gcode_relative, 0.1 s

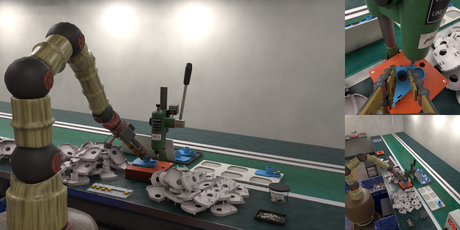R 685 29 96, 60 -35 -71, -50 -87 0, 28. Base. Camera -725 -763 596, 89 42 -20, 43 -90 3

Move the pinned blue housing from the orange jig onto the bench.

G91 G1 X-18.6 Y4.8 Z11.3 A-0.5 B-0.3 C1.0 S16.1
